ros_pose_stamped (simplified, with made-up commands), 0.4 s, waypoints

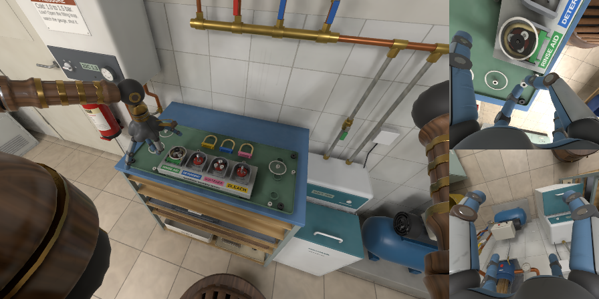R 516 -704 261, 0 0 -100, 84 54 0, 195, tips 0 -110 179, 109 0 179, 0 109 179, -109 0 179. L 526 479 97, 0 -1 -100, -43 -90 0, 11, tips 0 15 178, 130 0 170, 0 -16 179, -130 0 170. Base. Camera 110 26 709, 63 21 -75, 32 -95 0
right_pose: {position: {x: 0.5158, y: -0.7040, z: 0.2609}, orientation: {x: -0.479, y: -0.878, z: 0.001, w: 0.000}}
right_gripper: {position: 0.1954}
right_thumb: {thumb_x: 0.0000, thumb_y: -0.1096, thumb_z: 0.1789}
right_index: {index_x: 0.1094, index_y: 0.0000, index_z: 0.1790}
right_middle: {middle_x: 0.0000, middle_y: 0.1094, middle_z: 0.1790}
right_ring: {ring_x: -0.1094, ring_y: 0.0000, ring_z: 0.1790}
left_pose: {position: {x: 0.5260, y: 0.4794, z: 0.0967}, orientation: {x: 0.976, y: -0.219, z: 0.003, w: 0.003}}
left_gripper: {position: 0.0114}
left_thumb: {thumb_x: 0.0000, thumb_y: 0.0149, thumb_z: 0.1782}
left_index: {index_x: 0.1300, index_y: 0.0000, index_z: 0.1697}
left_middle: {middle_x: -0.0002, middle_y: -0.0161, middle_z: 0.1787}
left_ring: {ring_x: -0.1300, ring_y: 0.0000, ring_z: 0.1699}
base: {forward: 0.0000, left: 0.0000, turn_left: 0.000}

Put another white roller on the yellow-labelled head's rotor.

right_pose: {position: {x: 0.5166, y: -0.7047, z: 0.2595}, orientation: {x: -0.479, y: -0.878, z: 0.001, w: 0.001}}
left_pose: {position: {x: 0.5482, y: 0.3344, z: 0.1183}, orientation: {x: 0.991, y: -0.133, z: -0.001, w: 0.003}}
left_gripper: {position: 0.0000}
left_thumb: {thumb_x: 0.0000, thumb_y: 0.0116, thumb_z: 0.1766}
left_index: {index_x: 0.1295, index_y: 0.0000, index_z: 0.1699}
left_middle: {middle_x: 0.0001, middle_y: -0.0114, middle_z: 0.1760}
left_ring: {ring_x: -0.1305, ring_y: 0.0000, ring_z: 0.1695}
base: {forward: -0.0001, left: 0.0002, turn_left: 0.000}
